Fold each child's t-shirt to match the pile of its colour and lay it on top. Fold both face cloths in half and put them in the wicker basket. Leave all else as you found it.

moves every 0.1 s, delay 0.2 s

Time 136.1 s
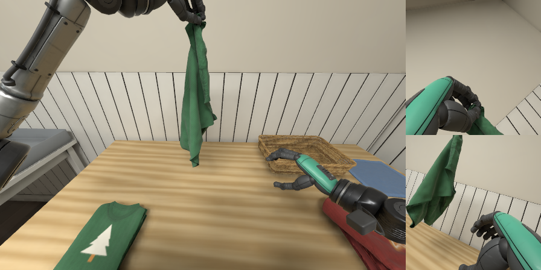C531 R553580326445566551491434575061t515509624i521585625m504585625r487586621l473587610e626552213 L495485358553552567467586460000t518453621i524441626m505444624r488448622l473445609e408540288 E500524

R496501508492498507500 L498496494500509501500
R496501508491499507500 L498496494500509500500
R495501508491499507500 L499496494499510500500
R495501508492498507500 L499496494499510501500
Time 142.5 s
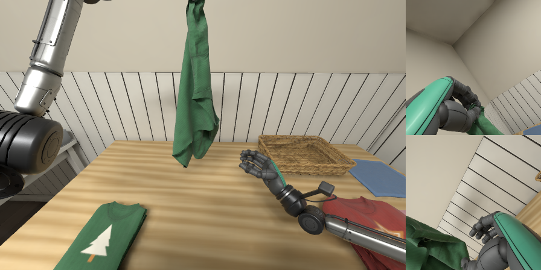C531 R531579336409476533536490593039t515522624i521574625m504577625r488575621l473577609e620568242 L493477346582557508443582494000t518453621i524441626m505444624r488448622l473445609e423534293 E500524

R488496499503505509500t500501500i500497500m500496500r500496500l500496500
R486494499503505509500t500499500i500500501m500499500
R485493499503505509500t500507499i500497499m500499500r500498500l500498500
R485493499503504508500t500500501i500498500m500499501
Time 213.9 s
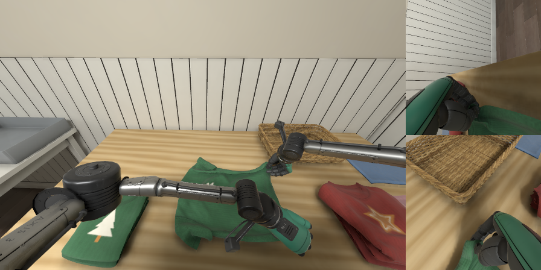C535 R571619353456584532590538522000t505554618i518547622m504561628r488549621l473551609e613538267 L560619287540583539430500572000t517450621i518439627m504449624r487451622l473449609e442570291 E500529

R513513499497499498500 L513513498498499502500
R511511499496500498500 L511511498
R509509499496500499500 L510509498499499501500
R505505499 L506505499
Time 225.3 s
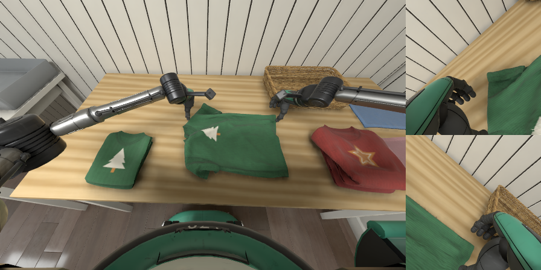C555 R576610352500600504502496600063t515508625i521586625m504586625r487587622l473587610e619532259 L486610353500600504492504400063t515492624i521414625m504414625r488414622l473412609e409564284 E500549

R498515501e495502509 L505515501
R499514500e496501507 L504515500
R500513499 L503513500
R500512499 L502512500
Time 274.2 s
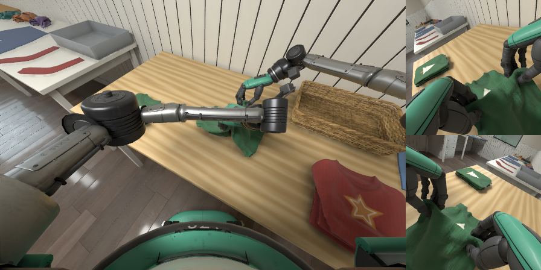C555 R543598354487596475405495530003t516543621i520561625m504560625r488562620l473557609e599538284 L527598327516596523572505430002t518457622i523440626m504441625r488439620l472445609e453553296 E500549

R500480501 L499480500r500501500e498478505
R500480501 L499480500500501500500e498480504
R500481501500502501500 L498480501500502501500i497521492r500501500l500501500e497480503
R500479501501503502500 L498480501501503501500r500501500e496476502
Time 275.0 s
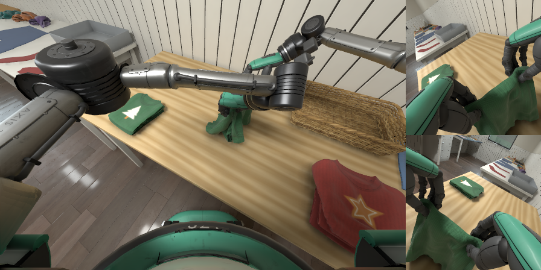C555 R542581355483596477407492535003t516543621i520561625m504561625r488562620l473557609e602532282 L525581328515596524568508427002t517457622i520440626m504441625r488441620l472446609e450532299 E500549

R499480502501504501500 L494480504501504502500r500501500e492471497
R498480502501504502500 L493480505502504501500r500501500e493472496
R497483502501504502500 L492482504502503502500e492481497
R497486502501504502500 L492485504501504502500r500501500e491488498
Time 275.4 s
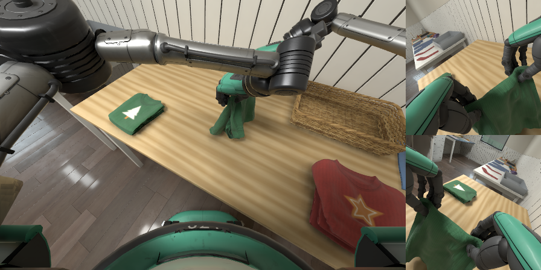C555 R541572356480596480409489540003t516543621i520561625m504561625r488562620l473557609e604529280 L523572330513596525563511423002t517457622i520440626m504441625r488442620l472446609e447520298 E500549

R497487503502504502500 L492487506501504502500
R497490502502504502500 L492490506501504502500r500501500
R496492502502505502500 L492492506502506501500r500501500
R496494502502507501500 L491494507502508501500r500502500
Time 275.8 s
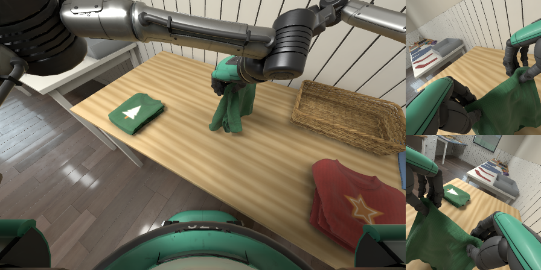C555 R540565357476596484412485545003t516543621i520561625m504561625r488562620l473557609e605527279 L520566332512596526558515420002t518457622i520440626m504441625r488443620l472446609e443515297 E500549

R494495502502509501500 L489495508502508501500
R493495502502509501500 L488496509502508501500
R492495503502509501500 L487496511503508501500r500502500
R492495504503509501500 L486496512503509501500
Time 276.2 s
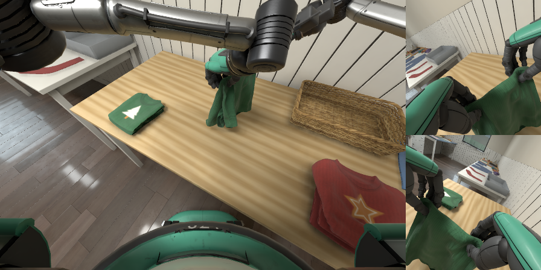C555 R538563358472596490418482554003t516544621i520561625m504561625r488562620l473557609e607527276 L516563336514595528549518414002t518457622i520439626m504441625r488444620l472446609e435514296 E500549

R491496504503508501500 L485495513502509501500t502473485
R490496504503508501500m501490496e501491497 L485495513502508501500r500502499
R489496504502509501500e500491498 L484496514503508501500e476505495
R489496504502509501500 L484497515503509501500
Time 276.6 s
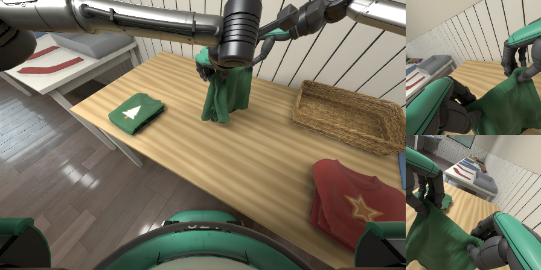C555 R534562360470595497426479564003t515544621i520561625m504561625r488562620l473557609e608524275 L510561342516594529537522410001t518457622i520439626m504442625r488445621l472446609e425514294 E500549

R488498504502508501500i500481493 L484498516502509501500
R488496505503508501500 L484497516502508501500i500522491m501510496
R489497505503509501500 L483497516502508501500
R488497504503509501500t504525487m500489495 L483497516503509501500i498522491
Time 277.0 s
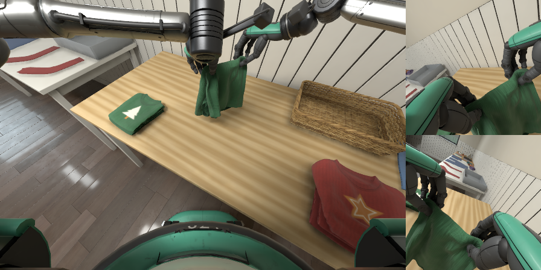C555 R529560362469595504435476572003t516543621i521560625m505561626r488562620l473557609e607522275 L503560348518594530524525406001t518457622i520439626m504442625r488446620l472446609e415517292 E500549

R488497504502508501500 L483497516503509501500t500472485m501511495l500501500
R488497505502508501500 L484498516502508501500
R488498505502508501500m500488495l500499500e493485502 L484498516502508501500m500511495e482502490
R489498504503508501500e492483502 L485498515503509500500e484501490
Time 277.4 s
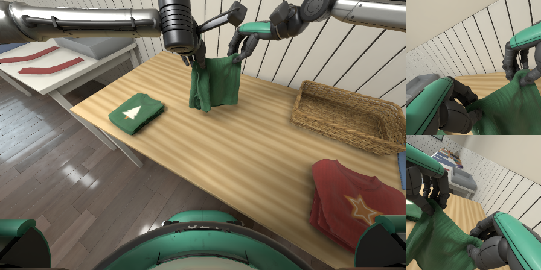C555 R524559365468594511445472579002t516544621i522560625m504561626r488562620l473557609e606518276 L496559356520593531511529405001t519457622i522440626m505442626r488446620l472446609e407519288 E500549

R489497503503509501500 L485497514503509500500
R489498503502509501500i498481492 L486497513502508501500i498522491
R490499503502508501500t504525487 L487498513502508501500
R491499503502508501500 L488498513503508501500
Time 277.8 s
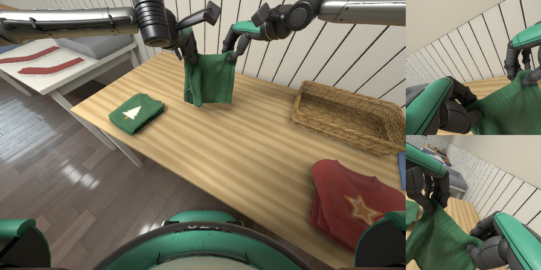C555 R519559367469593519457468584002t515544621i522560625m504561626r488562620l473556609e602511277 L489559362523592531499533405001t519457622i522440626m503442626r488447620l472447609e400520284 E500549

R492498503502509501500 L489499511502509501500
R492498502502509502500 L490499509502509501500
R493498502502509502500 L491498508503508501500
R495498502502508501500 L492498506503508501500
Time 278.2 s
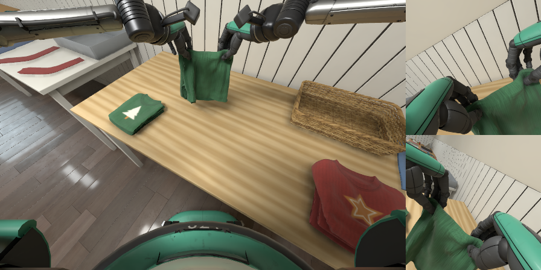C555 R515558369471592526468465588002t514544621i519560625m504561626r488562620l473556609e599510279 L485558367526592531486535407001t520457622i523440626m503442626r488447620l472447609e397521281 E500549

L496499503
R500500500501502500500
L500499500
hold
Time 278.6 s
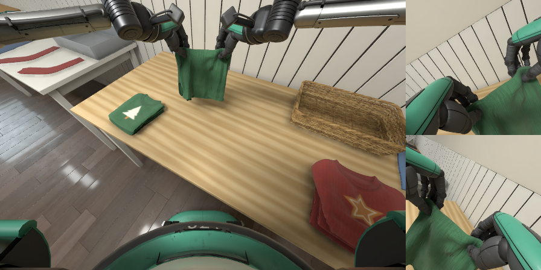C555 R514558370472591531476462589002t514544621i519560625m504561626r488562620l473556609e598511280 L482558370528591531477538410001t520457622i523440626m503442626r488447620l472447609e395522280 E500549

hold
hold
hold
L499499500
hold
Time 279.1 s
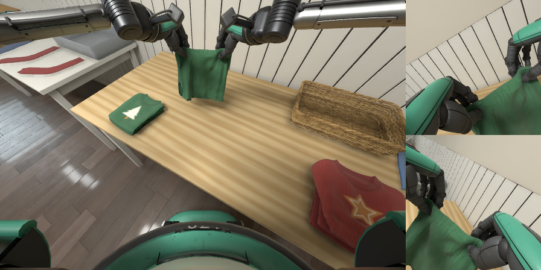C555 R514558370472591532477462589002t514544621i519560625m504561626r488562620l473556609e598511280 L482558370528591531478538410001t520457622i523440626m503442626r488447620l472447609e395522280 E500549

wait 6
B500501500
B500504498
B501510495
B501516492
R497499500 B501522489
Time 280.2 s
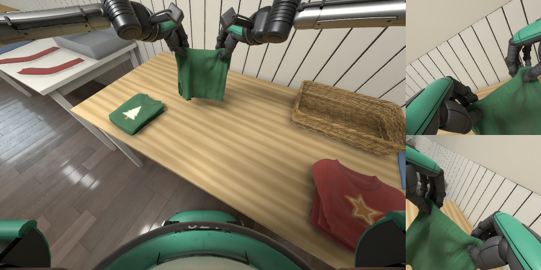C555 R514558370472591532477462589002t514544621i519560625m504561626r488562620l473556609e597511280 L482557370527591531477538410001t520457622i524440626m503442626r488447620l472447609e394522280 E500549

B501528486
B502534484
B502539481
B503544478
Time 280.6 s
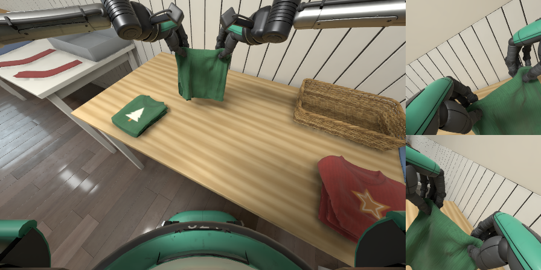C555 R514558370472591532477462589002t514544621i519560625m504561626r488562620l473556609e598511280 L482557370527591531478538410001t520457622i524440626m503442626r488447620l472447609e394522280 E500549

B503548476
B504552475
B504556473
B504559471
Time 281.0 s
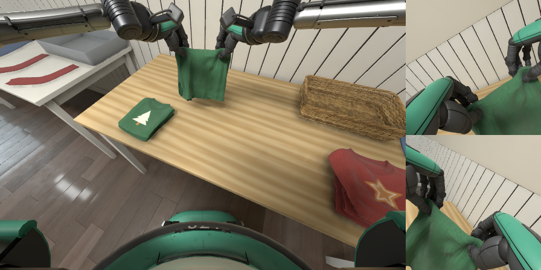C555 R514558370472591532477462589002t514544621i519560625m504561626r488562620l473556609e598511280 L482557370527591531478538410001t520457622i524440626m503442626r488447620l472447609e395522280 E500549

B504562469
B504564468
B505565468
B505566468
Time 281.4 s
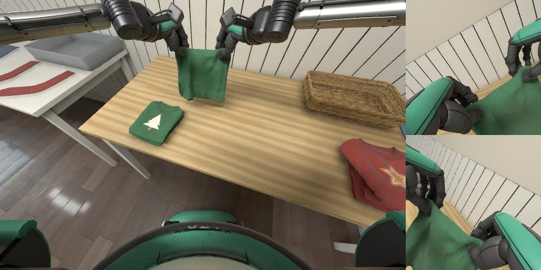C555 R514558370472591532477462589002t514544621i519560625m504561626r488562620l473556609e598511280 L482557370527591531478538410001t520457622i524440626m503442626r488447620l472447609e395522280 E500549

B505566467
B505566467
B505565468
B504564469
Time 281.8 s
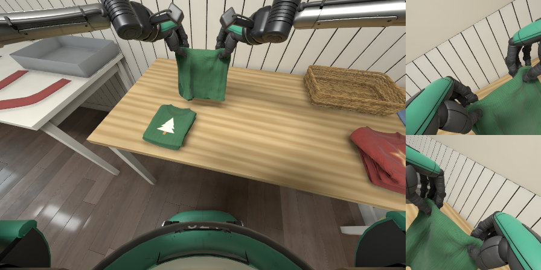C555 R514558370472591532477462589002t514544621i519560625m504561626r488562620l473556609e598511280 L482558370528591531478538410001t520457622i524440626m503442626r488447620l472447609e395522280 E500549

B504562469
B504559471
B504556472
B503553474
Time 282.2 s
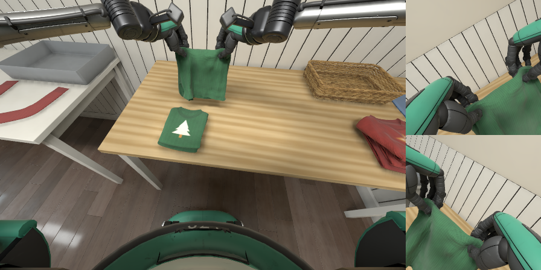C555 R514557370472591532477462589002t514544621i519560625m504561626r488562620l473556609e599511280 L482557370528591531478538410001t520457622i524440626m503442626r488447620l472447609e395522280 E500549

B503549476
B503544479
B502539481
Lm501511495 B502534483
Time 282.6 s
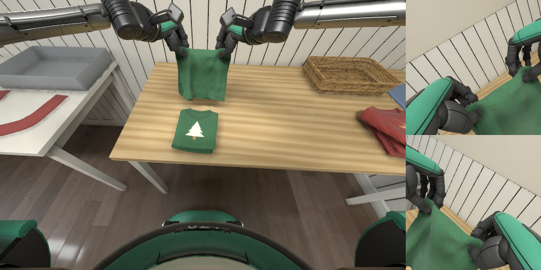C555 R514558370472591532477462589002t514544621i519560625m504561626r488562620l473556609e599511280 L482558370528591531478538410001t520457622i524440626m503442626r488447620l472447609e395522280 E500549

B502528485
B501523489
B500517492
B501511495
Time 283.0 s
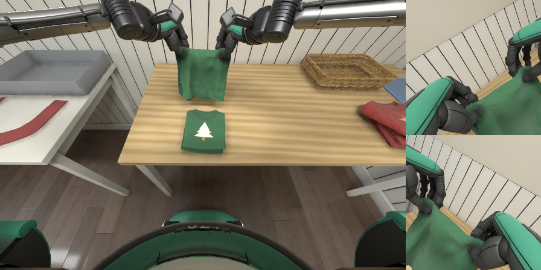C555 R514558370472591532477462589002t513544621i519560625m504561626r488562620l473556609e599511280 L482558370528591531478538410001t520457622i524440626m503442626r488447620l472447609e395522280 E500549

Lt500471485
hold
hold
L501499499l500501500
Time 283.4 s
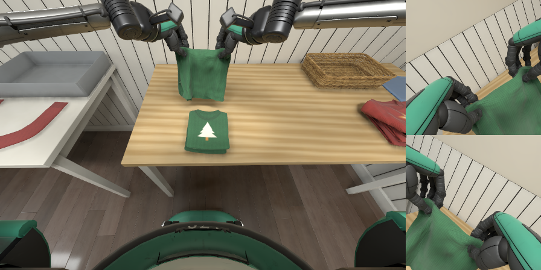C555 R514558370472591532477462589002t513544621i519560625m504561626r488562620l473556609e599511280 L482558370528591531478538410001t520457623i524440626m503442626r488447620l472447609e395522280 E500549

Lm501512495
hold
hold
Lt500471484i496523490m502512494
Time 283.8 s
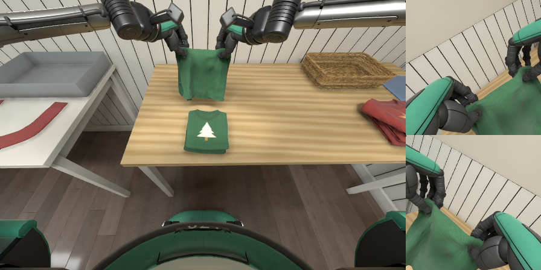C555 R514558370472591532477462589002t513544621i519560625m504561626r488562620l473556609e598511280 L482557370528591531478538410001t520457623i524440626m503442626r488447620l472447609e395522280 E500549

hold
hold
hold
hold
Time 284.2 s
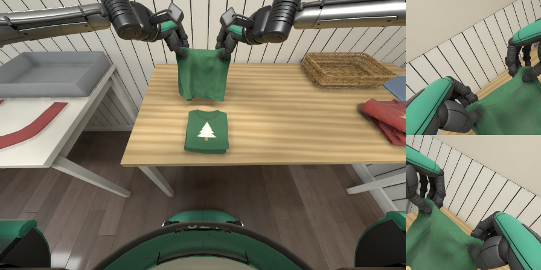C555 R514558370472591532477462589002t513544621i519560625m504561626r488562620l473556609e598511280 L482557370528591531478538410001t520457623i523440626m504442626r488447620l472448609e395522280 E500549

hold
R502504502501500500500 L502504502
R504508504502501500500 L504508505501501500500
R506512506 L506513507502501500500
R507515508502501500500 L507515509502501500500
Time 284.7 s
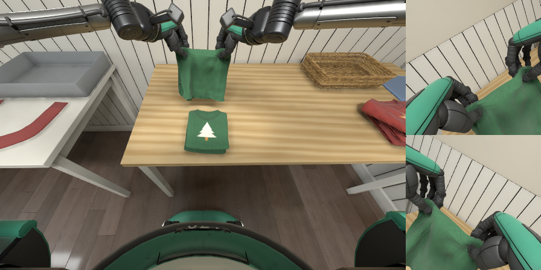C555 R514559371472590533477461589002t513544621i519560625m504561626r488562620l473556609e599512281 L483559371528591531477538410001t520457623i523440626m504442626r488447620l472448609e396523281 E500549

R507517509 L508516510502501500500
R507517509502501500500 L508517510502500500500
R507517508 L508517509502500500500
R507518506502501500500 L507517508503501500500
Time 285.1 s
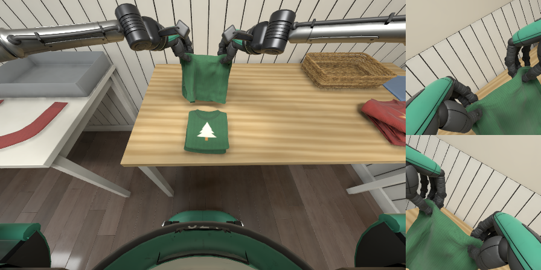C555 R517565374473590535478459588002t513544621i519560625m504561626r488562620l473556609e599517282 L486565375528590534476540412001t520457623i523440626m504442626r488447620l472448609e399527284 E500549

R505516505 L505515506
R503514503502501500500e501508501 L502514504502501499500
R501511500 L501512500e501506501
R500510497 L500510497
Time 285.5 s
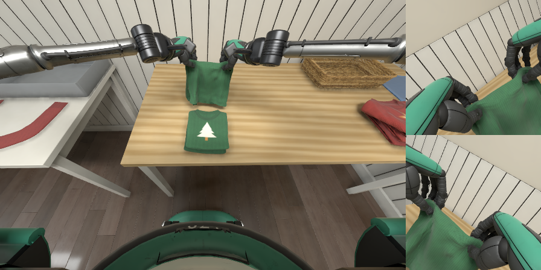C555 R519573377473589537479457588002t513544621i519560625m504561626r488562620l473556609e599522283 L488572378529589536475543413001t520457623i523440626m504442626r488447620l472448609e401532286 E500549

R500507495 L500508495
R500508493 L500508493
R500508493 L500507493
R500508492 L499508492
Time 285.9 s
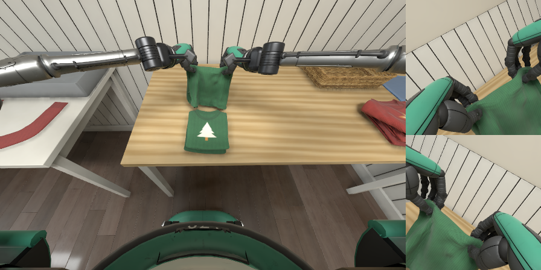C555 R519577376473588538479456587002t513544621i519560625m504561626r488562620l473556609e600525283 L489577377529588536475544414001t520457623i523440626m504442626r488447620l472448609e401534286 E500549

R500508490499500500500 L499509491
R500507489 L500508490499500501500
R500508488499500500500 L500508488
R499508486498500500500 L499508486499500500500
